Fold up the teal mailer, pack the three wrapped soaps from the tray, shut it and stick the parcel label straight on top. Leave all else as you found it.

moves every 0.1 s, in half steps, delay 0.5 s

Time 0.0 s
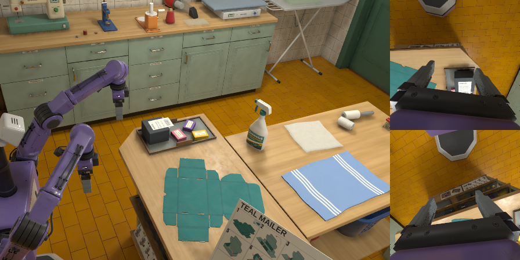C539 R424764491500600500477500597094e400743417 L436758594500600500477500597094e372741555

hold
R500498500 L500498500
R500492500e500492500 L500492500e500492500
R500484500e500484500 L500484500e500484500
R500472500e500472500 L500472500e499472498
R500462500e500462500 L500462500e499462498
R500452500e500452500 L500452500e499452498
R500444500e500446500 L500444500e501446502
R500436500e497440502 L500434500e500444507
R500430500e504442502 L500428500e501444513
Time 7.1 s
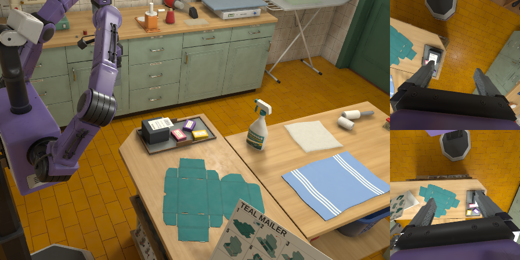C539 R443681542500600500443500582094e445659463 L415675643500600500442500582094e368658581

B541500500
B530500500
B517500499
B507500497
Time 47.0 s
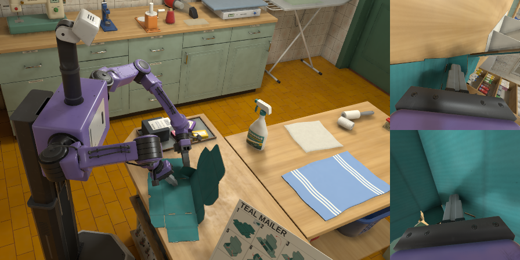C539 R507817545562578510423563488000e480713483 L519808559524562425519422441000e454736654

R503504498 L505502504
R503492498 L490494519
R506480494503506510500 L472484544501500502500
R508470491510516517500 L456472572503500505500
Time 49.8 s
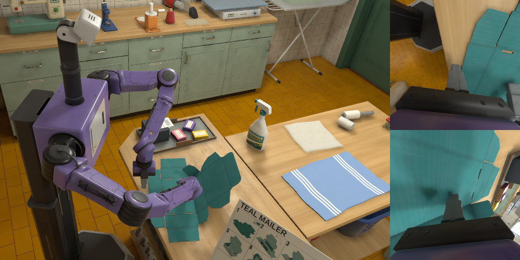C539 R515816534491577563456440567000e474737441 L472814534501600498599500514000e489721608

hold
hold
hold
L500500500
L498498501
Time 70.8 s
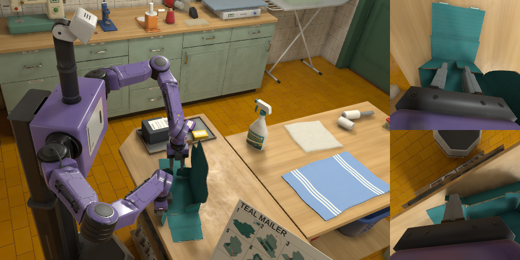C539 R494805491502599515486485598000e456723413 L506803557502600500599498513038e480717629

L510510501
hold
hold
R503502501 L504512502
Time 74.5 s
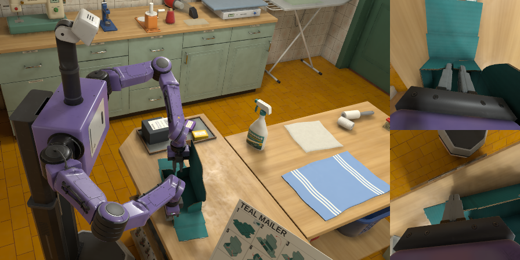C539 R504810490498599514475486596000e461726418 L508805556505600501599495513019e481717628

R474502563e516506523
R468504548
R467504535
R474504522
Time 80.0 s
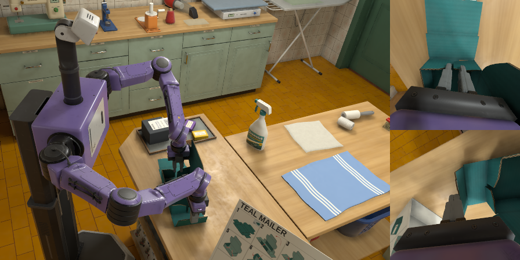C539 R526800482502600495474505596000e470721429 L508805556505600501599495513019e481717628

R525560488518500460500
R514542504515500470500
R506516518517500486500
R499496531524500498500
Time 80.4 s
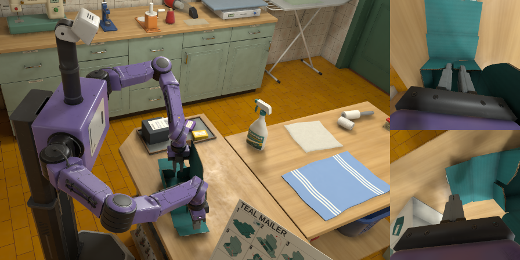C539 R531805476513599502475502597000e465724422 L508805556505600501599495513019e481717628

R497472539539500508500
R493456548552500514500
R489448557561500518500
R488448563564500519500
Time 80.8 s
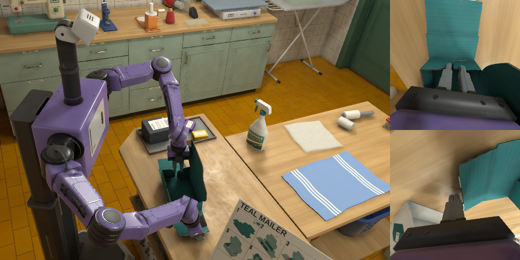C539 R535815472535593512475497597000e458731416 L508805556505600501599495513019e481717628

R492454555556500514500
R495464544545500511500
R501480530
Re495512499
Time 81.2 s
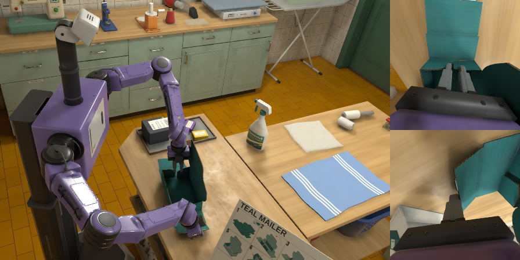C539 R534812476535590527475481595000e455731413 L508805556505600501599495513019e481717628

hold
R506502506
R505502504501500502500
hold
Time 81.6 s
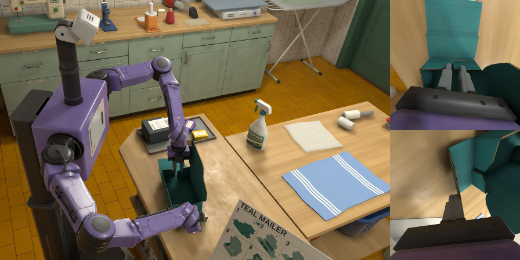C539 R531804484528580553478451585000e451732411 L508805556505600501599495513019e481717628

hold
R505506504504500502540
R503508510508500502540
R501514522519498505540
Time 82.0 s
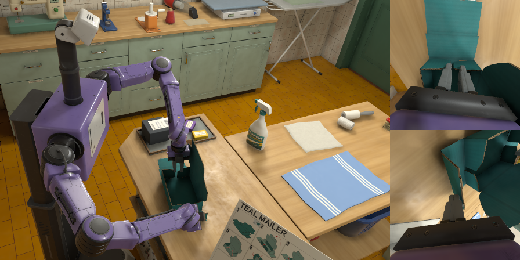C539 R531803486527577558479446582000e451733411 L508805556505600501599495513020e481717628

R498518536530498508515
R496520549531500510500
R493516557527502507500
R491508561517504502500
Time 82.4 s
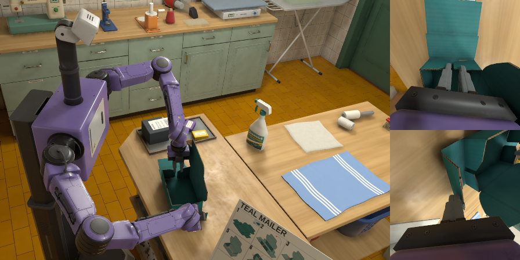C539 R531803486527577558479446581011e451734411 L508805556505600501599495513020e481717628

R489498562508504498500
R488490560499504494500e509490504
R490484559491506492500e515478505
R490484559486508487500
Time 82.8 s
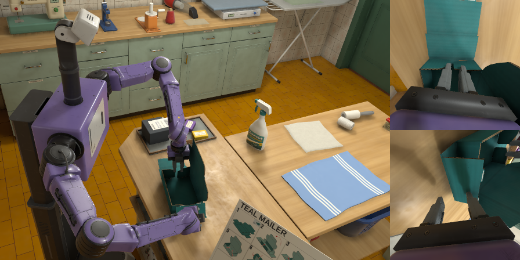C539 R530804490524570568480435574054e451738412 L508805556505600501599494513021e481717628

R492486558479510484500
R490492552471510477500
R494500545463510473500e534468522
R498510536455510466500
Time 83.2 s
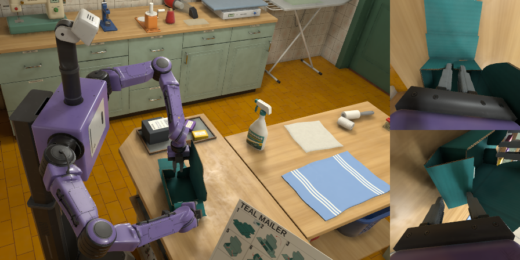C539 R528804499526565572481431569055e452739413 L508805556505600501599495513019e481717628

R504518528450512462500
R512524521447512456500
R517530513446510455500 L504522507
R518536508451508459500 L504520507
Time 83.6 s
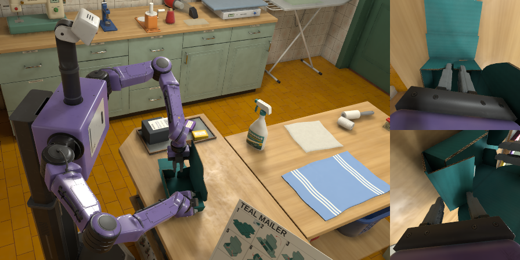C539 R526802507534569563480440577055e456733415 L508805556505600501599495513019e481717628

R518536499455504466500 L504516507
R515530494465504476500
R511522491476502486500 L504514507
hold
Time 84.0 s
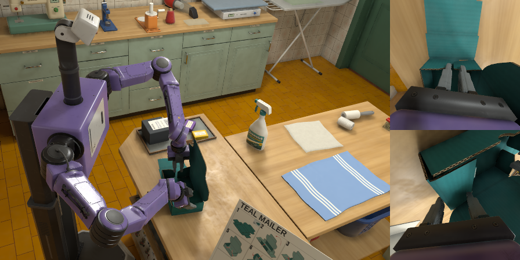C539 R525803511551575542475466591055e460733419 L508805556505600501599495513020e481717628

hold
hold
hold
R509506495496500500460 L503512505
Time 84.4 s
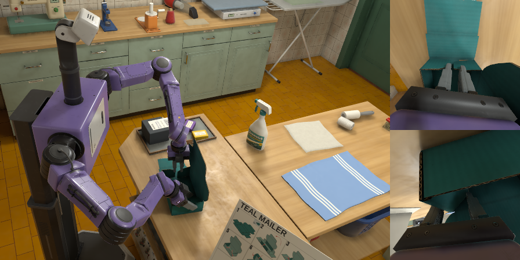C539 R526808512566571523473494596054e464739425 L508805556505600501599495513020e481717628

R511506491492500498460
R513506486489500497460 L503510505
R509506488487498498490 L502510503
R510506485487500498490 L502500503e497506506
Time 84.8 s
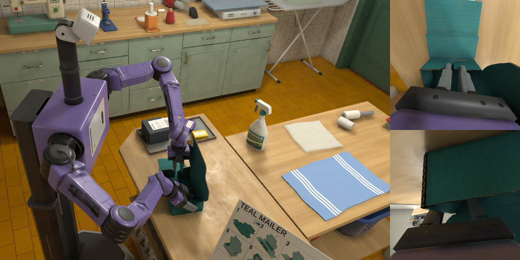C539 R527809511568571519474500597054e465740427 L508805556504600501599495513020e481717628

R510506485489500497490 L501488506499496503500
R506506487490502499500 L496476516499484503500
R504506491 L489466529500468500500
L476468551500446500500
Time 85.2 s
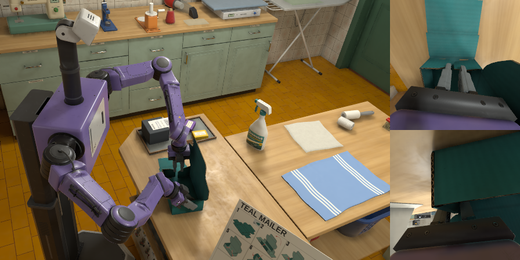C539 R527809510569571518474501596025e465740427 L509805556505600501599495513021e481717628

L470478564500430500500e459478553
L473488557501436502500e464486546
L482496540501452502500
L491500521
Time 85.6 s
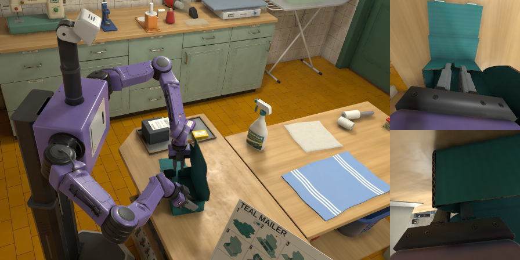C539 R528809509569570517473503596026e465740426 L509804557504600501599496515022e480716629

hold
hold
L501500502
hold
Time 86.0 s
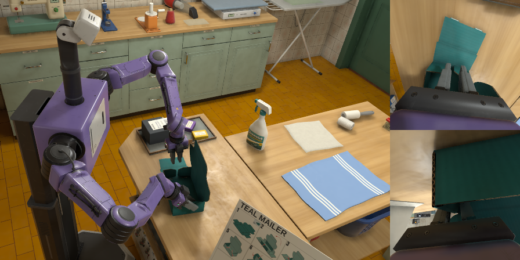C539 R528809509569570517473503596026e465739426 L505799565504600502590496544022e475713637

hold
hold
hold
L499502498
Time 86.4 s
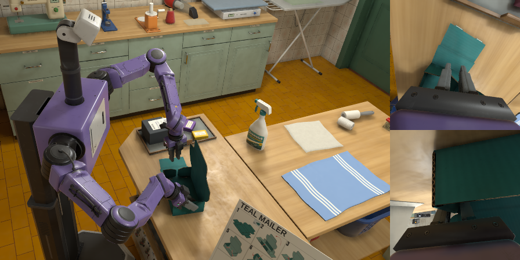C539 R528809509569570517473503596026e465739426 L504799568503600503584496554022e473712638

hold
hold
L500500500
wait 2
R502506496493500500500
R501506495496500500500
R503506494498500501500
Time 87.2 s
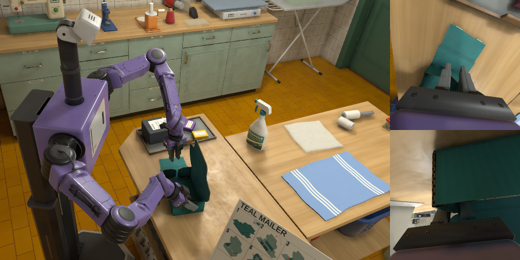C539 R528809509569570517473503596026e465739426 L503799568503600503584496554022e473712638

R503506494504500502500
R502506492506502503490
R502506492509502504490
R502506492509502504490
R503506494509500504490
R503506494506500503491
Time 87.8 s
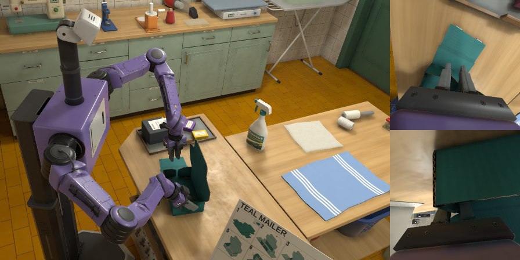C539 R528809509569570518473502596024e464739426 L503799568503600503584496554022e473712639

R503506494505500504492
R502506496502502503492
R502506496501502502492
hold
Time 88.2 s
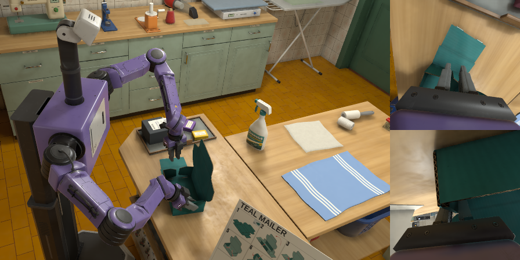C539 R528809508568570522473496596018e463739424 L503799568503600503584496554022e473712639

hold
hold
R501506497497500499500
R502506499495500499500
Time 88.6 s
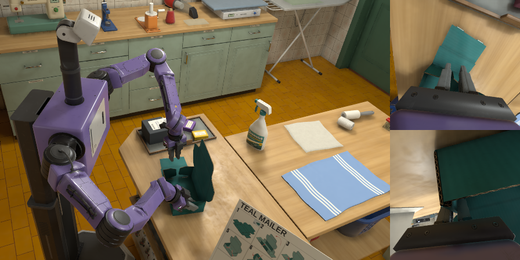C539 R529809508567570525473491596016e462739422 L503799568503600503584496554022e473712639

R502506499490500499500
R500506500486500496500
R501506502482500497500
R501506502479500496500
R501508502482500497500
R501508502485500497500
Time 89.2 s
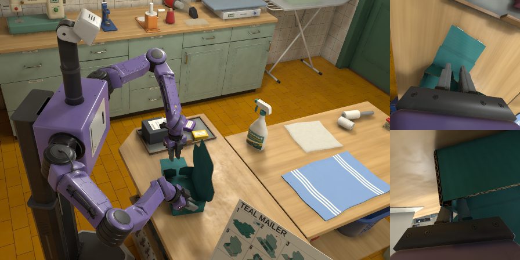C539 R529809508567570524473492596016e462739422 L503799568503600503584496554022e473712639

hold
hold
hold
hold
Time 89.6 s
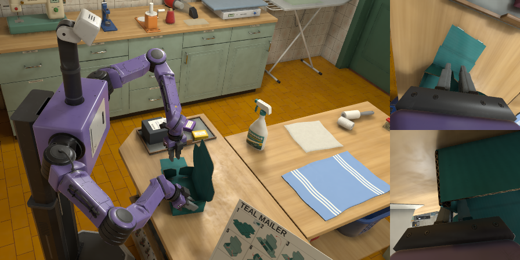C539 R529809508568570520473499596016e464739424 L503799568503600503584496554022e473712638

L503504501498486501478
L503510501498470501500
L504516500498442501500e506502494
L508522498498420501500e511502487
L508526498498404501500e510502490
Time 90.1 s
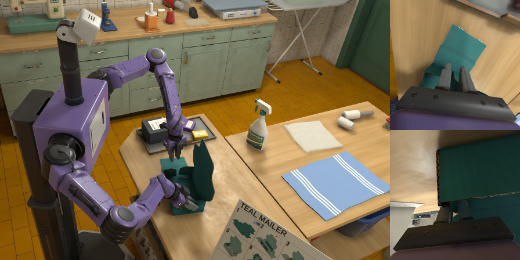C539 R529809508569570518473502596017e464739425 L503799568503600503584496554022e473712638

L510528497496394500500e512500484
R500506500493500500500 L510528497496392500500e512500484
L510530497496392500500e512500484
L510534497496400500500e511506487
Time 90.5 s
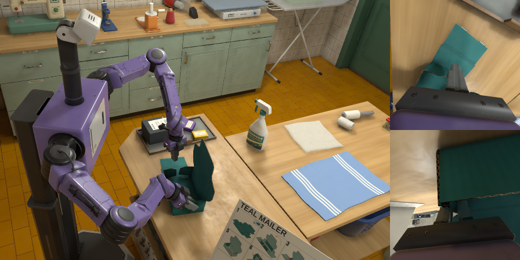C539 R529809508569570518473502596017e465739425 L504800568502600502577497564000e473712638

L510540497496410500500e511510487
L507550496498434501500e515520482
L506558494498458501500
L503554494
